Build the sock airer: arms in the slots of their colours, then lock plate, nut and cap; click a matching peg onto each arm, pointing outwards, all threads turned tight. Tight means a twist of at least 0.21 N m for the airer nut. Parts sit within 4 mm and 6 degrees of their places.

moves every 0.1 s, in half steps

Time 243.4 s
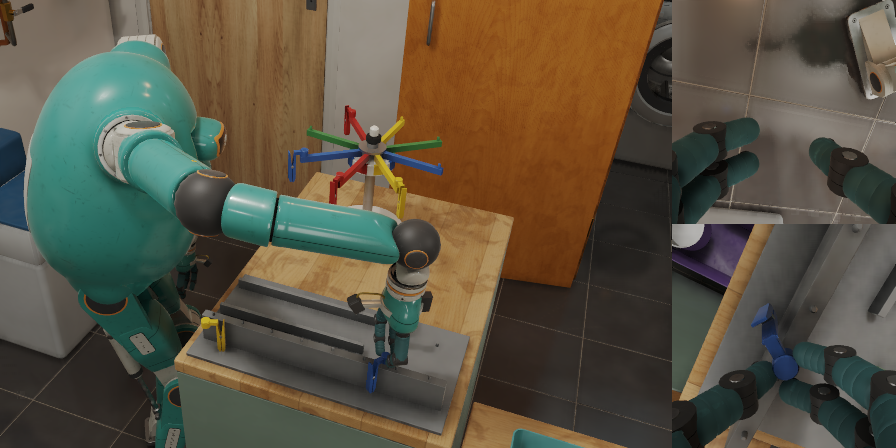C536 R523706450494600505482494598004t500487646i512513647m488504645e452639456 L394862663494599492481491402030t500524646i512477647m488477647e389731685

R500512500
R500510500
R500510500
R500510500
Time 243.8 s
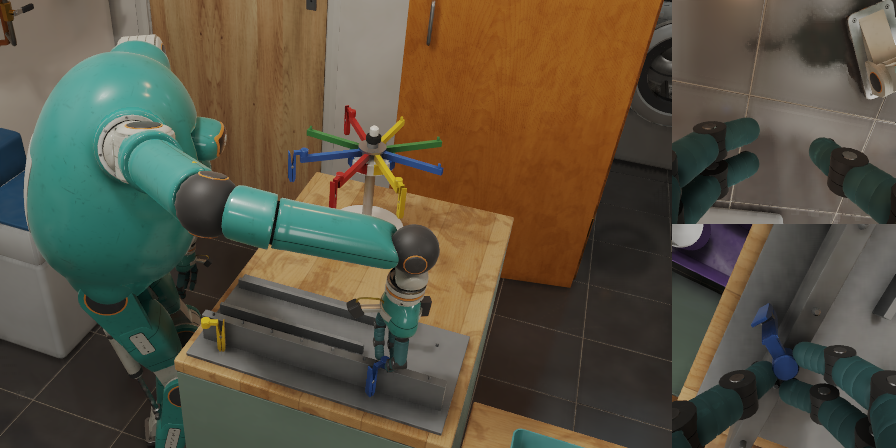C536 R523708450494600505482494598004t500487646i512513647m488504645e452639456 L394862663494599492481491402030t500524646i512477647m488477647e389731685

R500508500
R500506500
R500506500
R500506500
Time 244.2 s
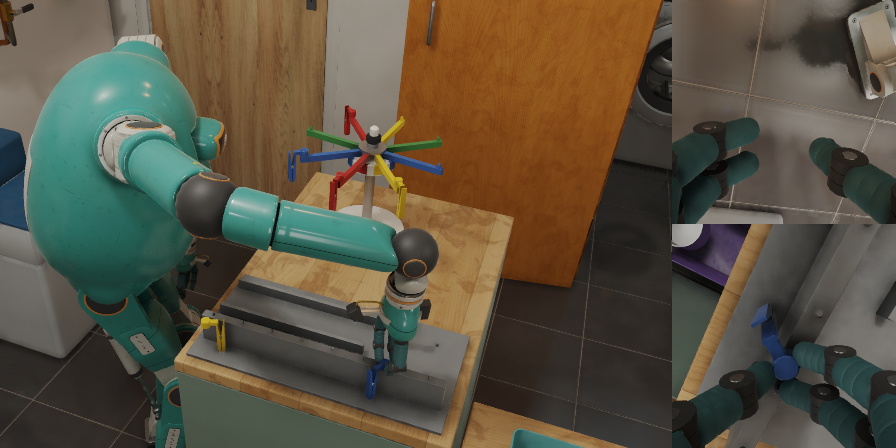C536 R523710450494600505482494598004t500487646i512513647m488504645e453640456 L394862663494599492481491402030t500524646i512477647m488477647e389731685

R500506500
R500500500t500505498i500491497m500499500
Rt500506498
hold
hold
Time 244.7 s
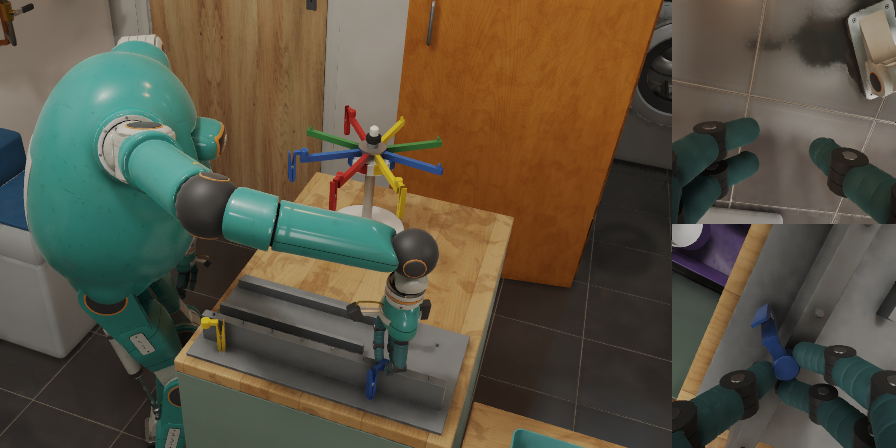C536 R523710450494600505482494598003t500488645i512513647m488503645e453640456 L394862663494599492481491402030t500524646i512477647m488477647e389731685

Rt500505498
hold
Rt500503499i500494498
Rt500501500i500499500
Rt500499500i500501500m500501500
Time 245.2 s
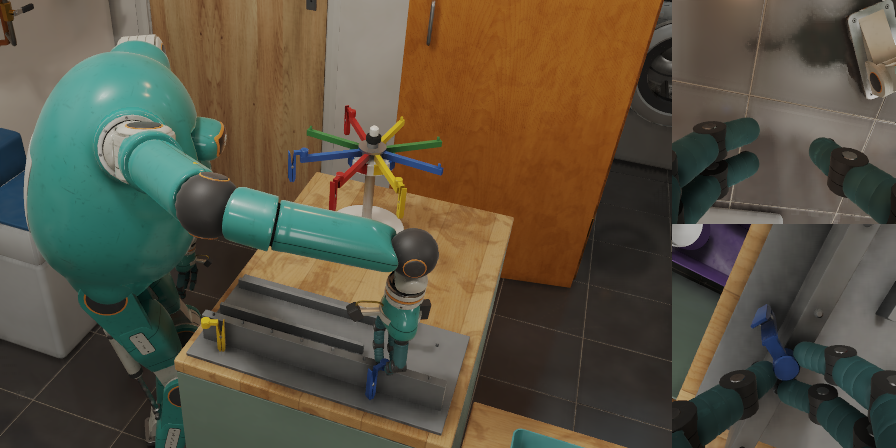C536 R523710450494600505482494598004t500487646i512514648m488503645e453640456 L394862663494599492481491402030t500524646i512477647m488477647e389731685

Rt500498500i500502500m500503500
Rt500496499i500503499m500504500
Rt500494500i500505500m500508501
Rt500493500i500505499m500512501
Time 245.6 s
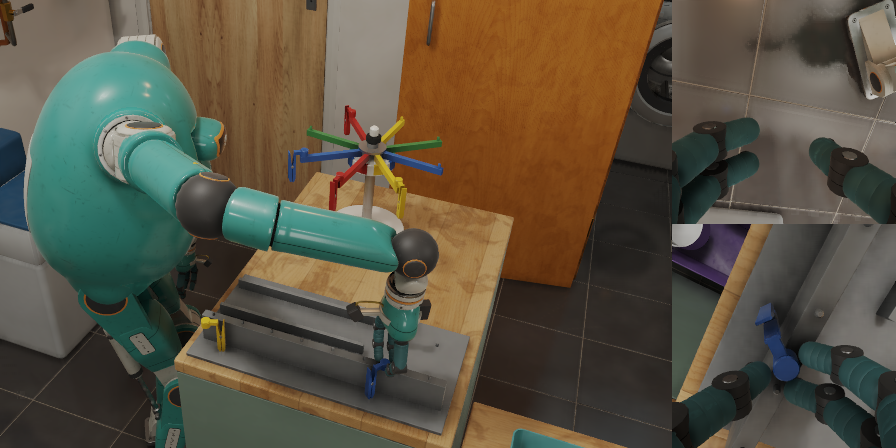C536 R523710450494600505482494598014t500482645i512518647m488509645e453640456 L394862663494599492481491402030t500524646i512477647m488477647e389731685

Rt500496500i500503499m500511501
Ri500500499m500508501
hold
R500498500
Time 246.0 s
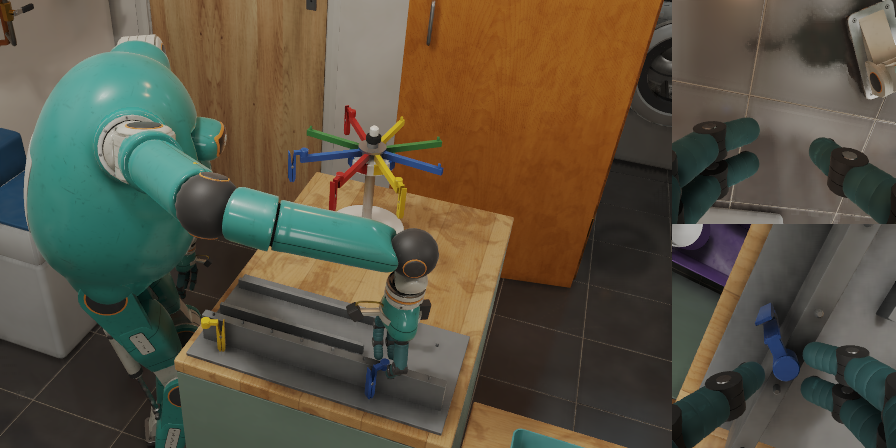C536 R523710450494600505482494598022t500480645i512519646m488518646e453640456 L394862663494599492481491402030t500524646i512477647m488477647e389731685

R500490502
R500482502
R500476502m500501500
R501474504500498500500
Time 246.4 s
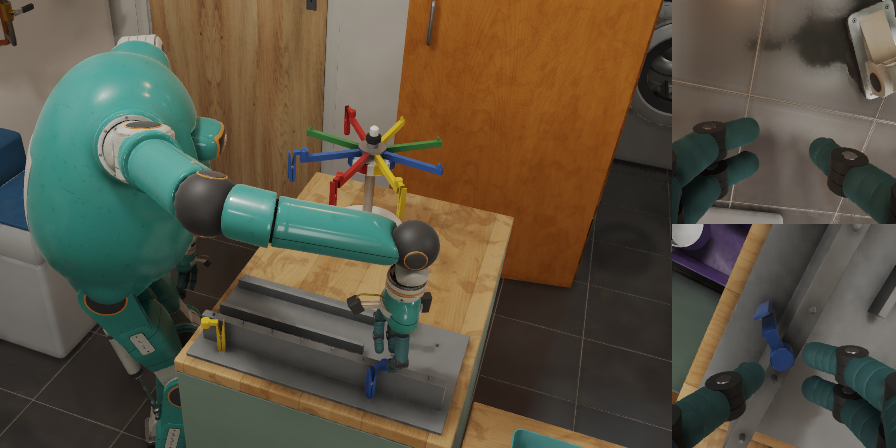C536 R523706451494600505482494598022t500480645i512519646m488518646e452639456 L394862663494599492481491402030t500524646i512477647m488477647e389731685

R502478514500490500500
R507482531502472498500
R518486566505440493500
R527488595507416491500
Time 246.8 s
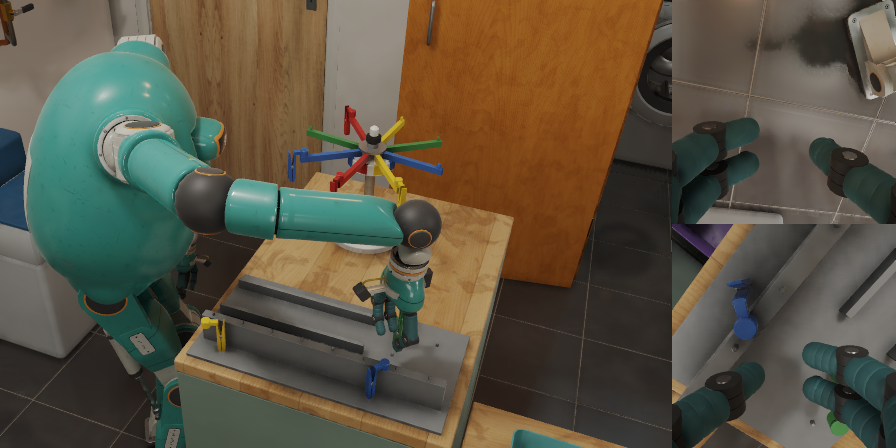C536 R525702461496600505452493588022t500480645i512519646m488519646e452638456 L394862663494599492481491402030t500524646i512477647m488477647e389731685

R529490609508402490500
R529490609510402490500t500501500
R525492595511414494500t500504499i500497499m500497499
R519494576510432496500t500501500i500499500m500499500e532496523
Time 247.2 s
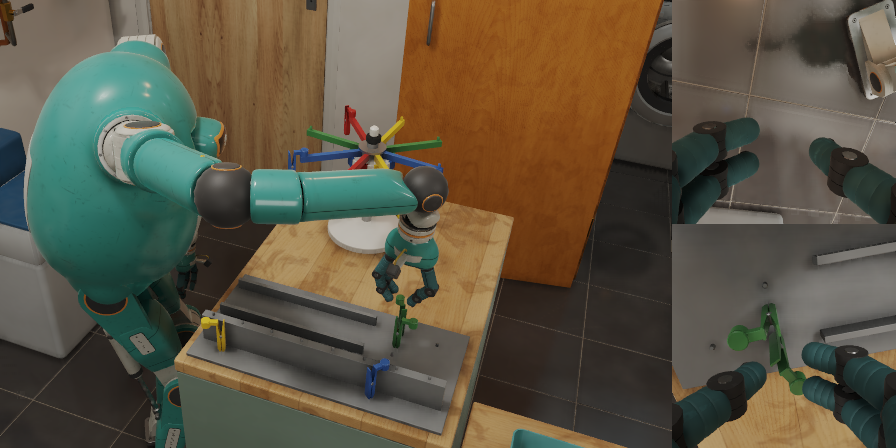C536 R531700483496599510408492539019t500481645i512518646m488518646e459638460 L394862663494599492481491402030t500524646i512477647m488477647e389731685

R515496550508452499500t500504499i500497499m500497499
R509496529504472499500t500499501i500500501m500501501
R502500512502488500500
Rm500501501
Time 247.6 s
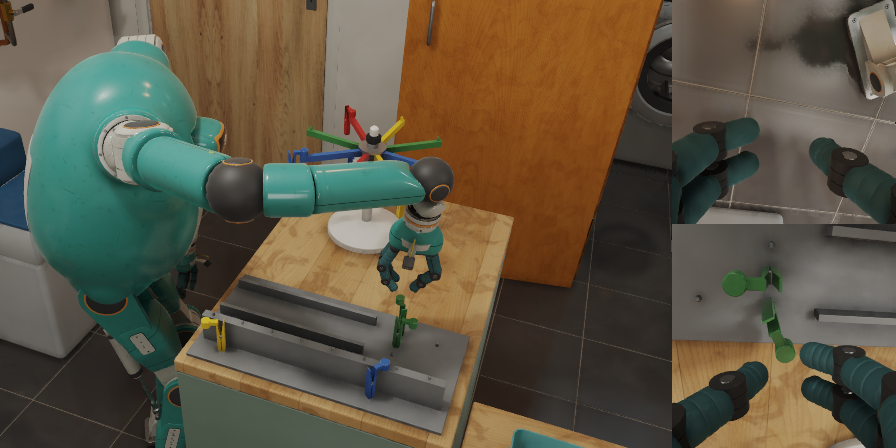C536 R532700488494599511402492521019t500481646i512518647m488518647e462637463 L394862663494599492481491402030t500524646i512477647m488477647e389731685

Rt500499500
hold
R500504500
R500520502
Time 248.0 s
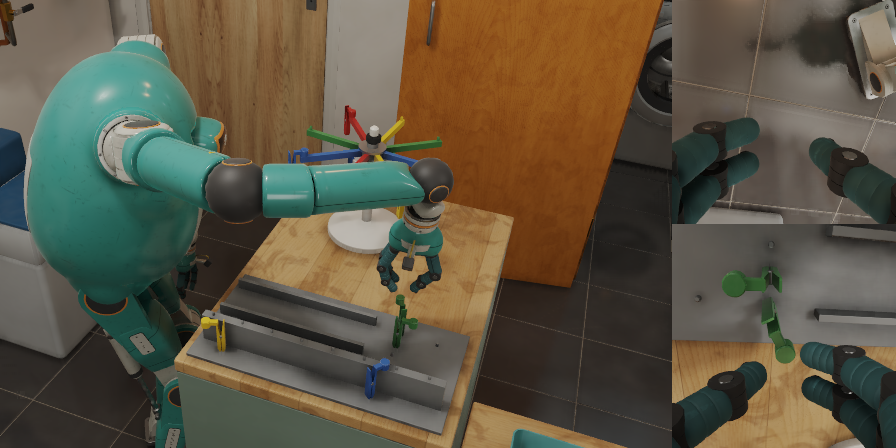C536 R532700488494599512403492521020t500481645i512518647m488518647e462638463 L394862663494599492481491402030t500524646i512477647m488477647e389731685

R499534504
R499540506
R499538504t500505500i500494500m500495500
R498528502
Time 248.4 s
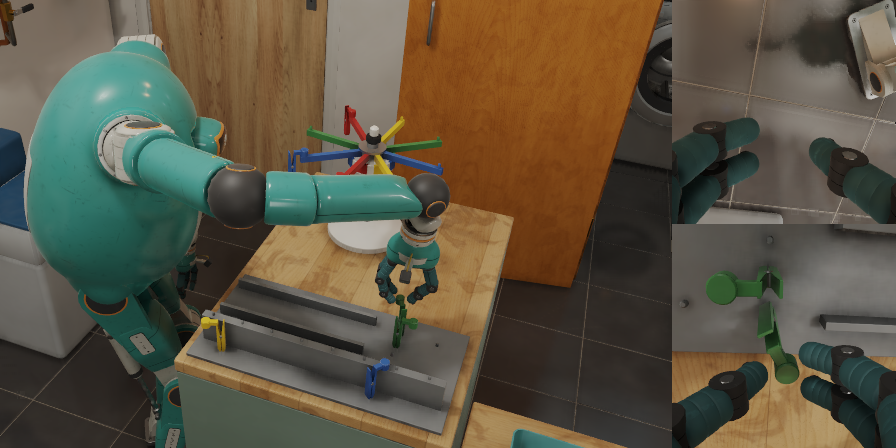C536 R532708489494599512403492521016t500483645i512516647m488516647e463640463 L394862663494599492481491402030t500524646i512477647m488477647e389731685

R498516502t500505500i500494500m500495500
Rt500505500i500494500m500494500
R500502500t500501500i500494500m500499500
Rt500499500i500494500
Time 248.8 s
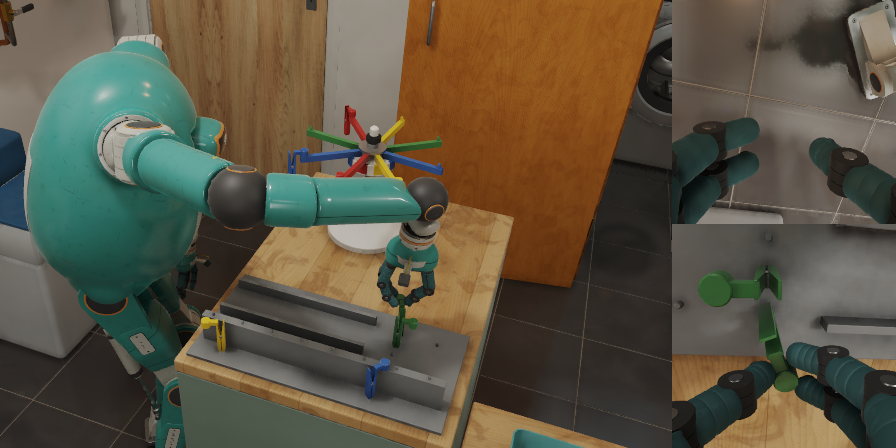C536 R531709490494599512403492521008t500486646i512509647m488514647e463640462 L394862663494599492481491402030t500524646i512477647m488477647e389731685

Rt500503499i500498499m500496499
Rt500516493i500490495m500486495
Rt500528485i500482489m500478490
Rt500531481i500478487m500473486
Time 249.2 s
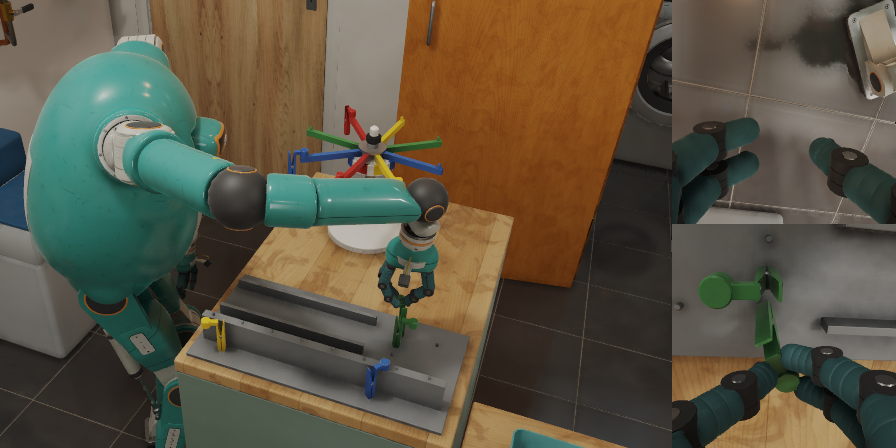C536 R531710489494599512403492521003t500489645i512505645m488513647e463640462 L394862663494599492481491402030t500524646i512477647m488477647e389731685

Rt500524486i500483491m500477489
Rt500520489i500486493m500479490
hold
R500494500m500478490
R500478500500500498500
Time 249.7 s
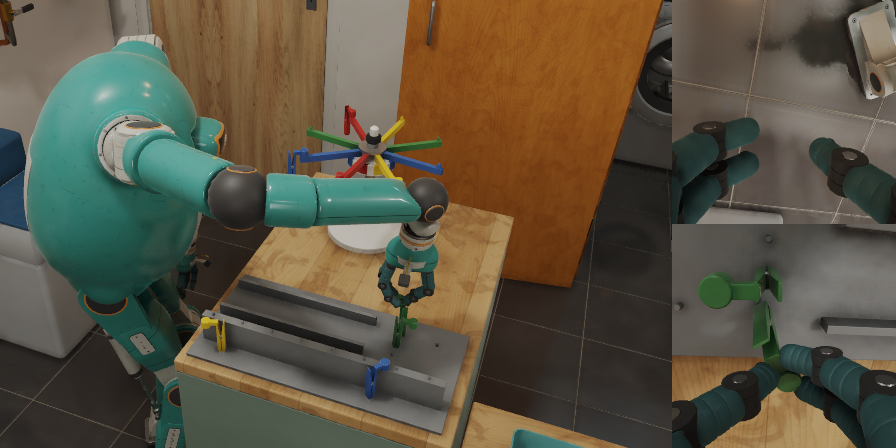C536 R531709489494599512403492521003t500489644i512505645m488513647e463640462 L394862663494599492481491402030t500524646i512477647m488477647e389731685

R498456502496498490500
R492426512492488475500
R484402523487474462500
R476390537483458458500
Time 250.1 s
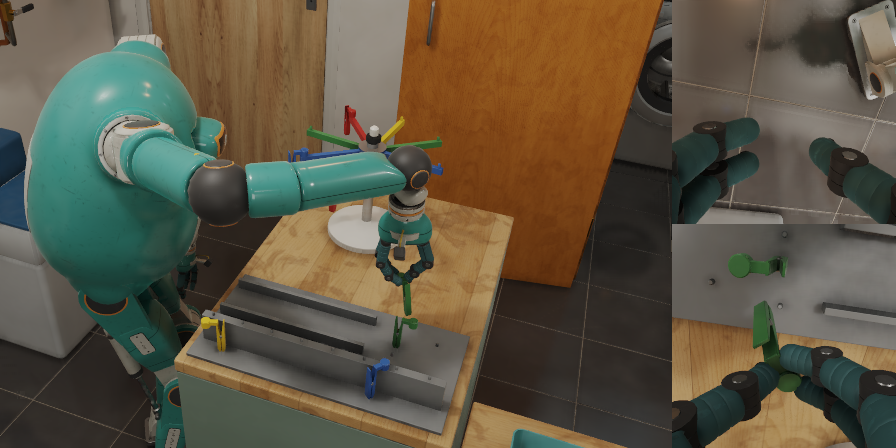C536 R530695492510599507401510512003t500489644i512505645m488513647e455635458 L394862663494599492481491402030t500524646i512477647m488477647e389731685

R472394552477444461500
R470400562472432468500
R468406571469424473500i500487494
R464410575464418478500e497476509
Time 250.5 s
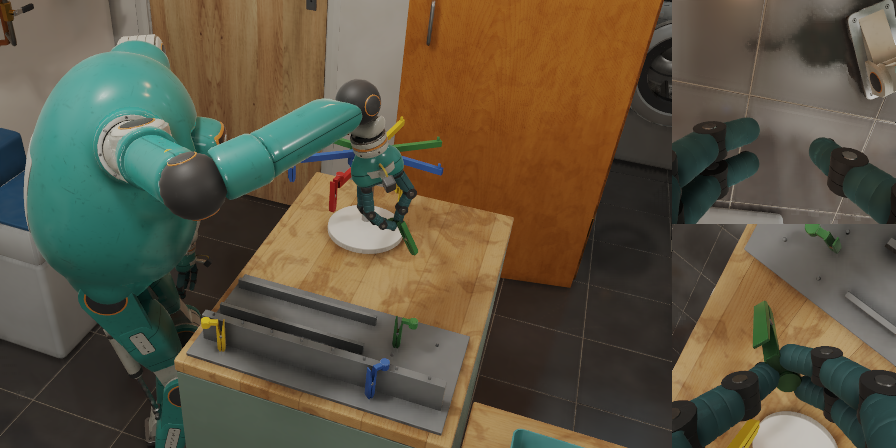C536 R524672504535594500413532461003t500489644i512505645m488513647e448631456 L394862663494599492481491402030t500524646i512477647m488477647e389731685

R461418580460414483500t500523488i500485493m500476488e511474516
R460424584457412487500t500524487i500484492m500475487e520470523
R460432584456412489500t500527484i500481490m500472485
R460436586456412491500t500528483i500480489m500471484
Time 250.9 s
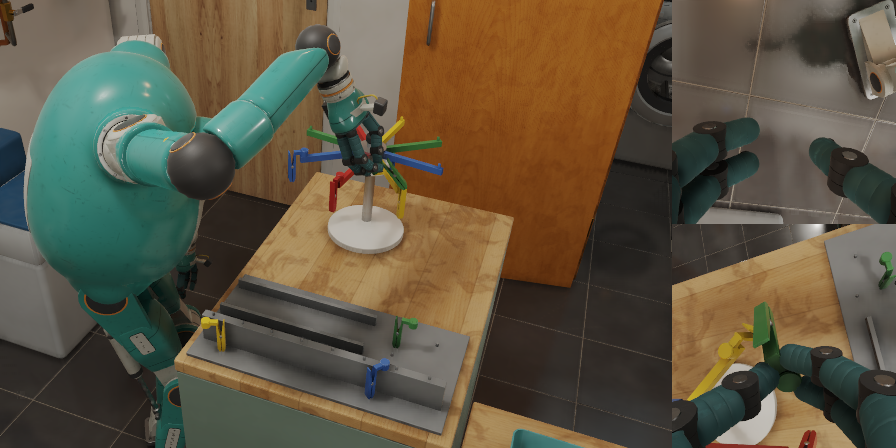C536 R515655521547588498460519410002t500489644i512505645m488513647e451625460 L394862663494599492481491402030t500524646i512477647m488477647e389731685

R460444586456412493500
R460448586456412493500
R458454586455410496500e528462544
R460460586455410496500e527460550
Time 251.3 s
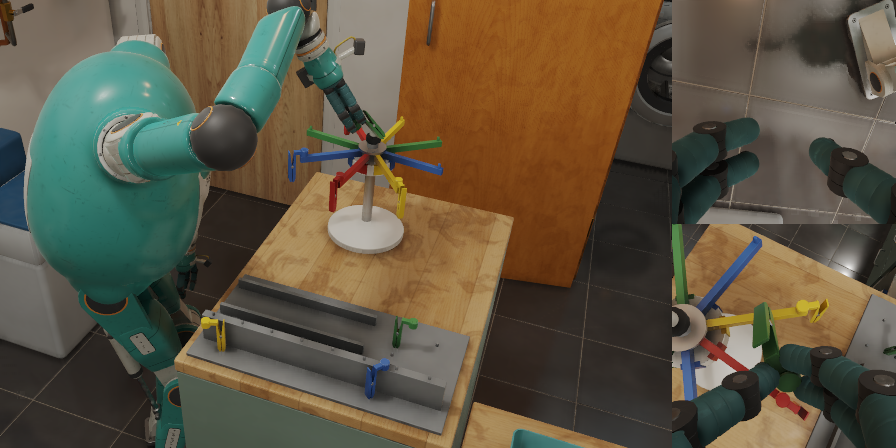C536 R506644540552585501524487404002t500489644i512505645m488513647e458618470 L394862663494599492481491402030t500524646i512477647m488477647e389731685

R460464586455410498500e530464554
R460472586455410500500e533468559
R462480586458410501500e531472560
R464488583458410505500
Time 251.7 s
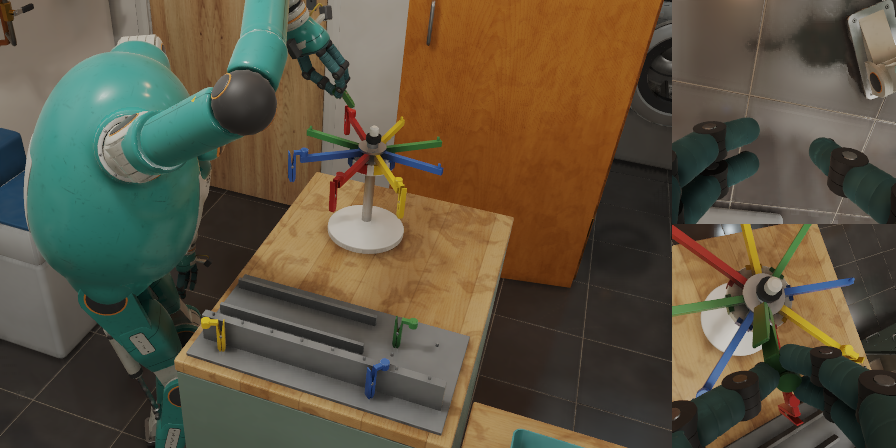C536 R497638558551586507576460448002t500489644i512505645m488513647e464610482 L394862663494599492481491402030t500524646i512477647m488477647e389731686

R463496582459410509500
R465510581458410513500
R469530577459412521500
R476556569459420534500e548512587
